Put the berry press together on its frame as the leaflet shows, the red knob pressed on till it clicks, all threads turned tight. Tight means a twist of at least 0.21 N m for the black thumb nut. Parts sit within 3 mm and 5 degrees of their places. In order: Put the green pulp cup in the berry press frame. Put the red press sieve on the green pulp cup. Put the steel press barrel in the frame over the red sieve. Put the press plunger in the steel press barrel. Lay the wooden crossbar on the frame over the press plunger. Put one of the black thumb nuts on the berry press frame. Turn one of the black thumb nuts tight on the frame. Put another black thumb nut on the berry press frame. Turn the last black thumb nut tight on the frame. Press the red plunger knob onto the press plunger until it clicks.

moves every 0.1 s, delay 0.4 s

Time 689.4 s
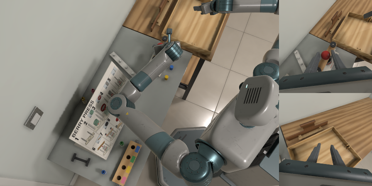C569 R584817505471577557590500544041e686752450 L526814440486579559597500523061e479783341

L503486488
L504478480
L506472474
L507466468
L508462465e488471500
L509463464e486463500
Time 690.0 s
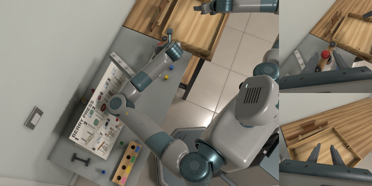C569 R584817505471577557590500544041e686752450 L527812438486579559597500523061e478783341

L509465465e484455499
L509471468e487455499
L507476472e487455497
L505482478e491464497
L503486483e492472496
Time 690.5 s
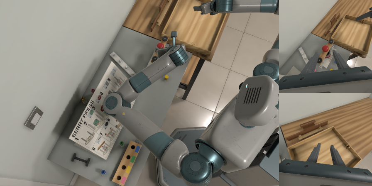C569 R584817505471577557590500544041e686752450 L530798425486579560597500523061e474774340

L501491490
hold
L500498498
hold
hold
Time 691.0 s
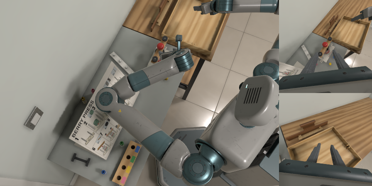C569 R584816505471577557590500544041e686752450 L532788415486579560597500523061e468757339

hold
hold
hold
hold
hold
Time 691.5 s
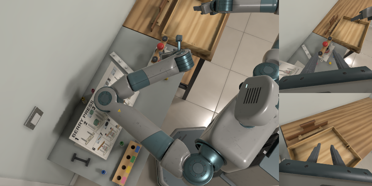C569 R584817505471577557590500544041e686752450 L532787414486579559597500523061e468755339

hold
hold
hold
hold
hold
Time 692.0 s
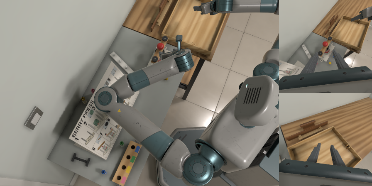C569 R584817505471577557590500544041e686752450 L532787414486579559597500523061e468755339

done
